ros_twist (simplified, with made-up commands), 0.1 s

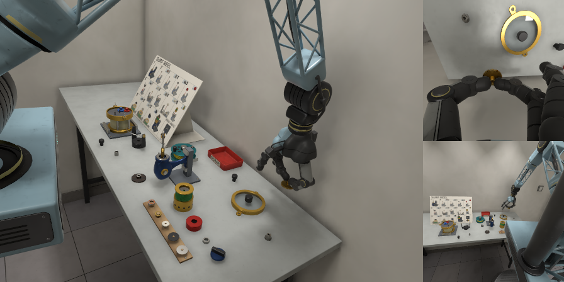R 752 27 124, 13 6 -99, -5 100 5, 4, tips 0 -16 158, 30 95 176, 0 11 160, -30 94 176. Camera 199 -487 603, 43 77 -47, 90 -43 11

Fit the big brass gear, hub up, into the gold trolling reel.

twist: {linear: {x: -0.131, y: 0.233, z: 0.051}, angular: {x: 0.03, y: 0.02, z: 0.07}}
gripper: {position: 0.000}
thumb: {thumb_x: 0.000, thumb_y: 0.000, thumb_z: 0.000}
index: {index_x: 0.000, index_y: 0.000, index_z: 0.000}
middle: {middle_x: 0.000, middle_y: 0.000, middle_z: 0.000}
ring: {ring_x: 0.000, ring_y: 0.000, ring_z: 0.000}
